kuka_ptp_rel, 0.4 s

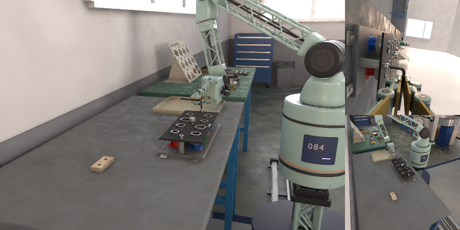R joints 111 58 139 77 86 -107, 192 -495 906, 99 -13 0, 0 0 100, 6. Torso joints 37. Base. Camera 1432 -188 1218, -91 -30 -29, -31 95 -1

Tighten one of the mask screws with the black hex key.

PTP_REL {A1 0.03, A2 0.68, A3 -0.28, A4 0.01, A5 -0.12, A6 -0.28}
GRIP(0.5)
